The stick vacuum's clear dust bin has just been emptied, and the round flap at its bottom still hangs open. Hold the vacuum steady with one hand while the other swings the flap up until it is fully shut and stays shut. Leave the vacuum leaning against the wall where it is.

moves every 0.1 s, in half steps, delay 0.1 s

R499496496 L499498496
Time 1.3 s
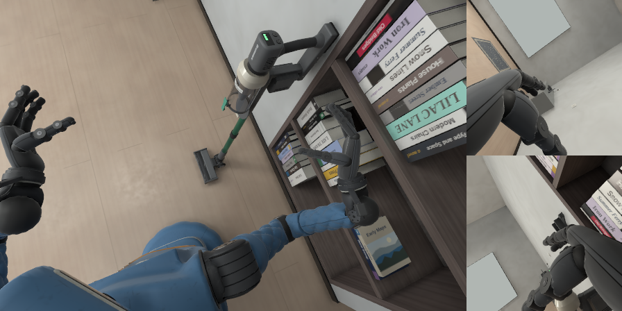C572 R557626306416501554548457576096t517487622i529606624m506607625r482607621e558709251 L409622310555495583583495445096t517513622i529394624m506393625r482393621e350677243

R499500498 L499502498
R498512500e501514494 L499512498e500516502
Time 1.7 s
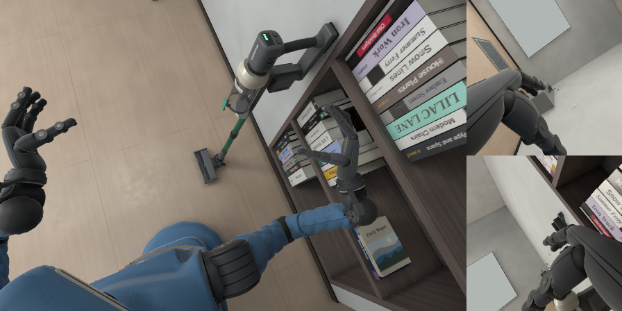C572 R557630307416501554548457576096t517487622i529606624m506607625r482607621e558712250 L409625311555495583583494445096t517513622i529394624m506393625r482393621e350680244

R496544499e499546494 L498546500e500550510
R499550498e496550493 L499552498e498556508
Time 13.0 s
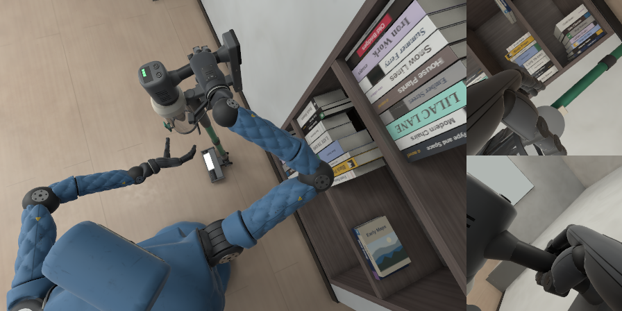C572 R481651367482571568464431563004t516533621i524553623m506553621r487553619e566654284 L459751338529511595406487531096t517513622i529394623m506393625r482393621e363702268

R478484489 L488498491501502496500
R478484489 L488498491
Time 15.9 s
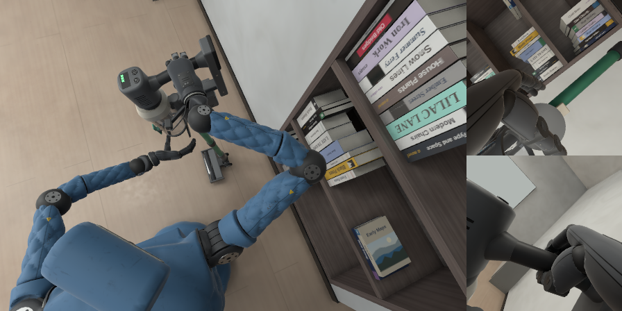C572 R467656364482572568464431563002t516535620i524554623m506553621r487553619e558647289 L460755350534505594406495535096t517513622i529394623m506393625r482393621e372709269

L509498531500500498500e542510504
L495500521e524508502
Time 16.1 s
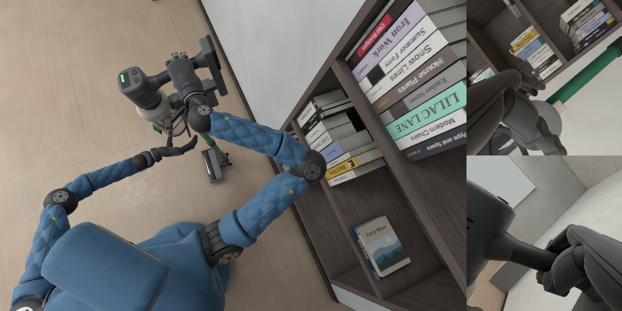C572 R467656364482572568464431563002t516535620i524554623m506553621r487553619e558647289 L461755354535504594406495535096t517513622i529394623m506393625r482393621e376710269

L481500510e504506501
L475500500500500498500e488506497
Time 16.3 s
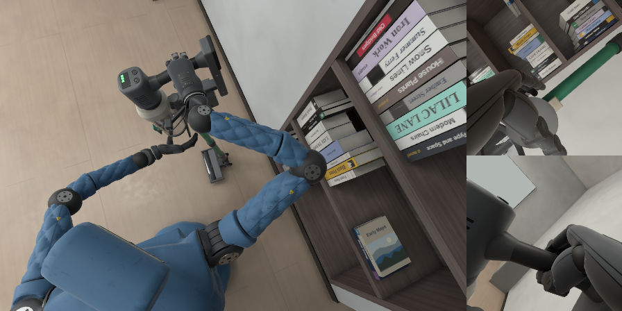C572 R467656364482572568464431563002t516535620i524554623m506553621r487553619e558647289 L460756355534504594406495535096t517513622i529394623m506393625r482393621e376710269

L475500492501500496500e483512494
L474504490504500493500e482524488
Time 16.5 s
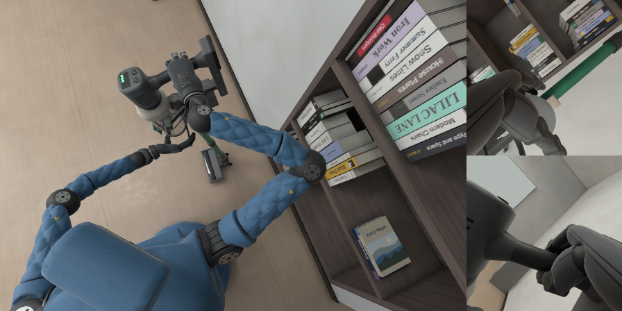C572 R467656364482572568464431563002t516535620i524554623m506553621r487553619e558647289 L457756355535504594406497535096t517513622i529394623m506393625r482393621e374712269

L470506489505500487500e486534482
L468506488506500483500e488538481
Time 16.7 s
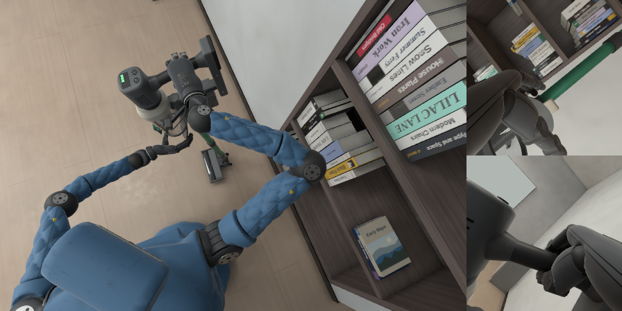C572 R467656364482572568464431563002t516535620i524554623m506553621r487553619e558647289 L454757354535501594406500535096t517513622i529394623m506393625r482393621e372715267

L467502490508500483500e490536481
L469498493508500483500
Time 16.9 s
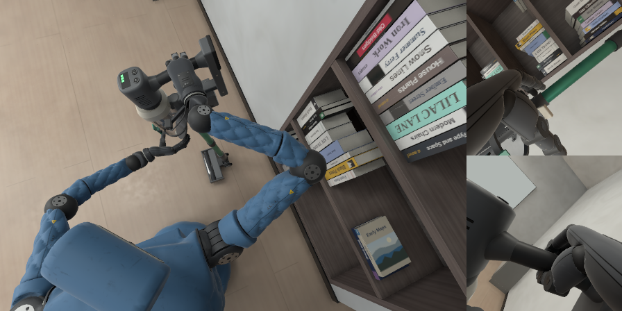C572 R467656364482572568464431563002t516535620i524554623m506553621r487553619e558647289 L451758353535496594406505535096t517513622i529394623m506393625r482393621e370719264

Rt504522492i499483492 L468492497506500483500
L469486499506500483500
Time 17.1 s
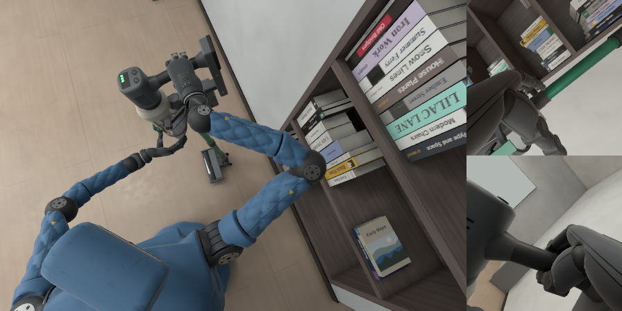C572 R467656364482572568464431563002t516535620i524554623m506553621r487553619e558647289 L447757353534491593407510535096t517513622i529394623m506393625r482393621e369721263

L472482497506500483500
L476478496506498483500
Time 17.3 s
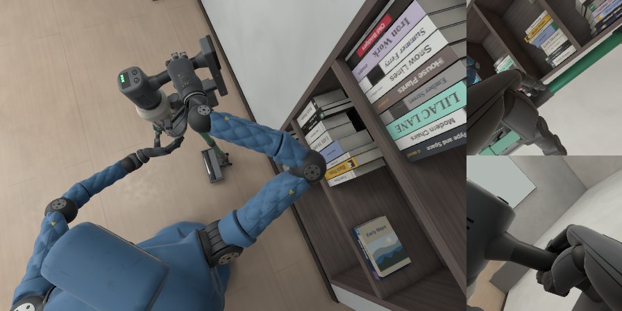C572 R467656364482572567464431563002t515535620i524554623m506553621r487553619e558647289 L444756353534487593408516536096t517513622i529394623m506393625r482393621e368722263

L482476496506498485500
L489478495504500491500
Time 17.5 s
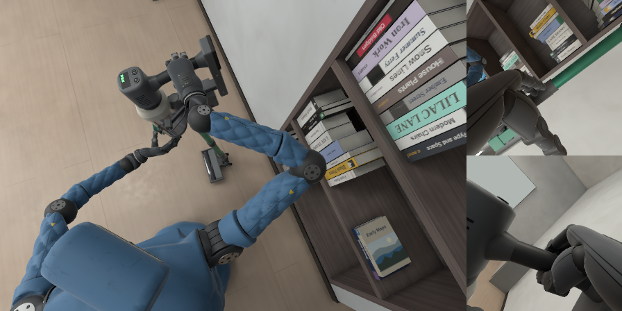C572 R467656364482572567464431563002t516535620i524554623m506553621r487553619e558647289 L442754353532484593409520535096t517513622i529394623m506393625r482393621e368723262

L491480496504500493500
L495484497
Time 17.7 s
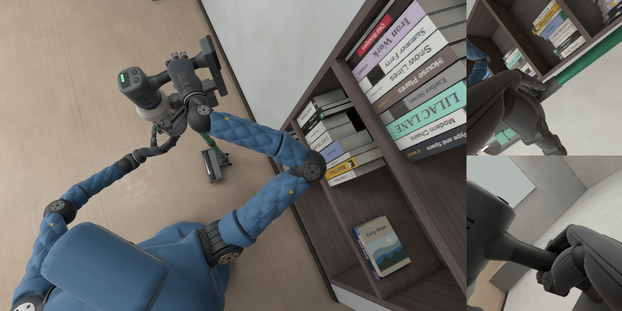C572 R467656364482572567464431563002t516535620i524554623m506553621r487553619e558647289 L442752353532482593409522535096t517513622i529394623m506393625r482393621e367723262

L497486497
hold
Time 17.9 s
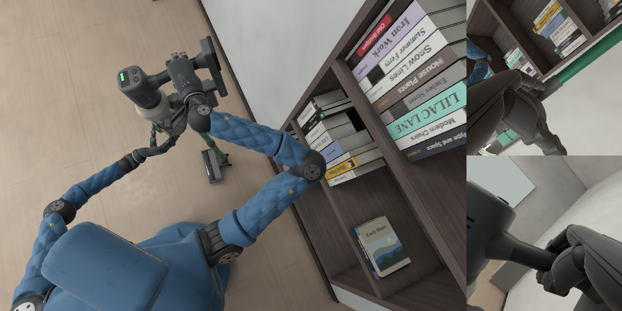C572 R467656364482572567464431563002t516535620i524554623m506553621r487553619e558647289 L441752353532482593409521535096t517513622i529394623m506393625r482395622e367723262

hold
L499488496r500498499
Lr500497499
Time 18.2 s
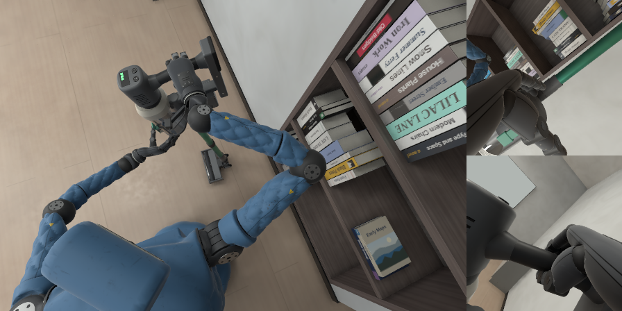C572 R467656364482572567464431563002t516535620i524554623m506553621r487553619e558647289 L441752353532481593409521535096t517513622i529394623m506393625r482395622e366723262

R497492495 L499488496
R497488495 L499484496r500496499
R499486494 L499480496
